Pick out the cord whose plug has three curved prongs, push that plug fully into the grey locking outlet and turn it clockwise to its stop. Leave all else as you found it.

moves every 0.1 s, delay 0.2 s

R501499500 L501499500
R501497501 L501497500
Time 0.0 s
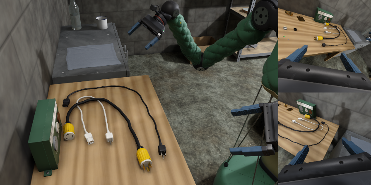C535 R500613515428552454434468568110e603680591 L563611364421550536527476593110e702611268

R501492501e498493500 L501492501e497495500
R501485500e499486499 L501485501e497488501
R501479500e499480499 L501479500e498483501
R501475501e496477500 L502475500e497480500
R501473501e494476501 L501473500e496479500
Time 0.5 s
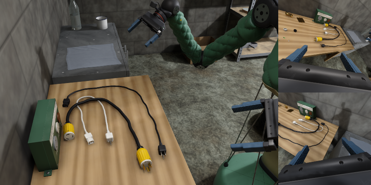C535 R500608515428552454434468568110e603677591 L563606364421550536527476593110e702608268

R501474501e495476501 L501474501e496481500
R501477500e497478500 L501477501e497481500
R501479500e498480499 L501479500e497482500
R501481501e500482499 L501481500e498484501
R501479501e499480499 L501479501e497483501
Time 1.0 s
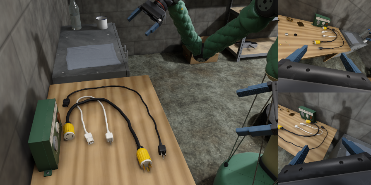C535 R500596515428552454434468568110e602664592 L563594364421550536527476593110e702596268

R501477500e498478499 L501477501e497480500
R501477500e498478500 L501477500e497480500
R501478501e498479500 L501478500e498482500
R501479501e499480499 L501479500e497482500
R501482500e501482498 L501483501e498483501
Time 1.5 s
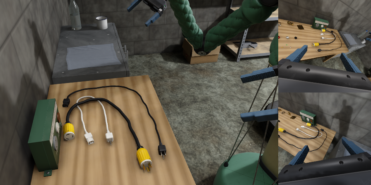C535 R500584515428552454434468568110e602653592 L563582364421550536527476593110e702585268

R501488500e503486498 L501488501e499487501
R502495501
hold
L501498500
hold
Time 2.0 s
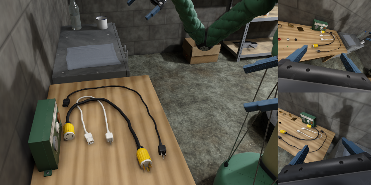C535 R501578515428552454434468568110e604645591 L563576364421550536527476593110e702576268

hold
R502503489501498499497
R502509475503495499492
R503514463505493498500
R504517456505492497495e478494493
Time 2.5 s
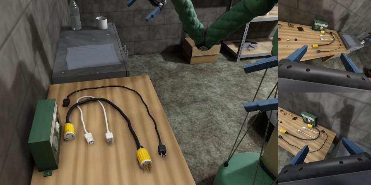C535 R501579512430553453432468566109e603645591 L563576364421550536527476593110e702576268

R504518453505491497500e476496488
R504519452506490497496e474496486
R504519451506490497500e472496483
R504519451505491496495e472498479
R504519453505491496500e473500476
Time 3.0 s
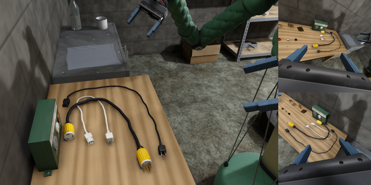C535 R502590486441562449421465550093e592642588 L563576364421550536527476593110e702576268

R504520454506490497495e474502473
R505520453506490497500
R504520452505490497495
R504520452505491497500e477504464
R504520454506491496495e478505462
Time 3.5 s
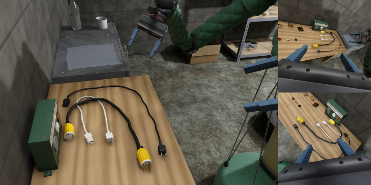C535 R503602460454572447411466531078e578642575 L563576364421550536527476593110e702576268

R504521454506490496500e479504462
R503521454505490497495e481503462
R503522455505491497500e483503462
R504522456505491497496e484502462
R504523456506491497500e485501461
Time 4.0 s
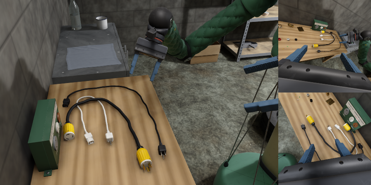C535 R505615433469580449405470511068e567644556 L563576364421550536527476593110e703576268

R503523457506491497500e486500461
R503523458505491496500e488500461
R503524458505491496500e489499461
R503526459505491497500e491498462
R503527462505491497500e492498463
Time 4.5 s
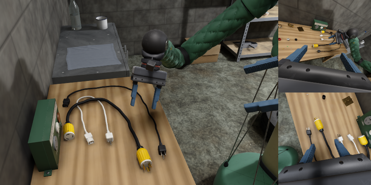C535 R506629408483587454403477491064e559644535 L563576364421550536527476593110e702576268

R502527467505492497500e494499467
R501523474504493498500e496498472
R502519483503495499500
R501514490502497499500
R500507496
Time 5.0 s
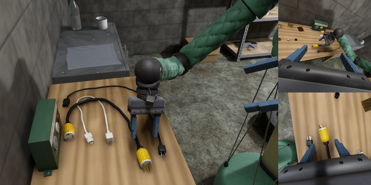C535 R507644389495592461405483474064e556643518 L563576364421550536527476593110e702576268

R501501500500499500500
hold
R500498501
R500500500499500500497
R500507497
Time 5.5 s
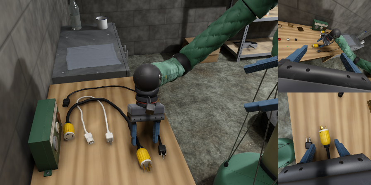C535 R507647387496593462405484472064e555643516 L563576364421550536527476593110e702576268

R499516494
R499521492500501500495
R498522492e506507490
R499519494e506506490
R500511496
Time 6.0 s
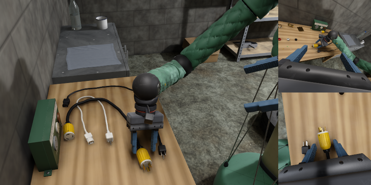C535 R506655384496592462405485472056e557644514 L563576364421550536527476593110e702576268

R501505498
hold
hold
R500498501500500500460
R500498501500500500460
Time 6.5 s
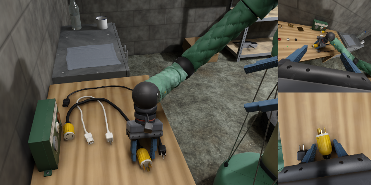C535 R506660382496592462405484472056e559646512 L563576364421550536527476593110e702576268

R501498501500500500460
R501498502500500501490
R501498502499500501490
R501498501499500500490
hold
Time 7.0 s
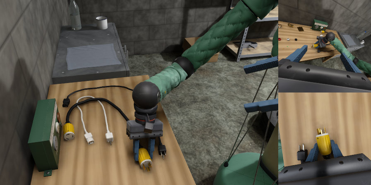C535 R506660382495592462405484472039e558646513 L563576364421550536527476593110e702576268

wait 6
R500497502
hold
R501497502
hold
hold
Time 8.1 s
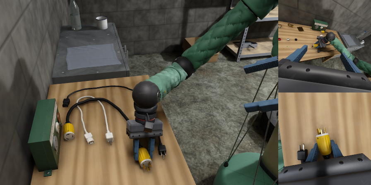C535 R506660382496592462405484472039e559646513 L563576364421550536527476593110e702576268

R499488502500501500500
R498478502500503499500
R496476502499509497500
R494478503498515496500e502502488
R491479504497517496500
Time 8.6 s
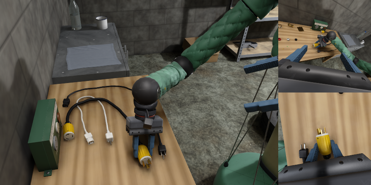C535 R505655382495592462405484474039e557645513 L563576364421550536527476593110e702576268

R489481504497517496500
R487483505498517496500
R484486506498518496500
R483489506497517496500e502502487
R482491506497517496500
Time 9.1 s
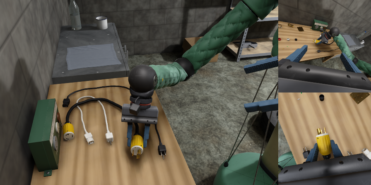C535 R500645384491591459400492505039e558646509 L563576364421550536527476593110e702576268

R481493506498517495500
R480494506498517495500
R480497506497518496500e495495495
R480498506497518496500e491491501
R479499506498517496500e492492497
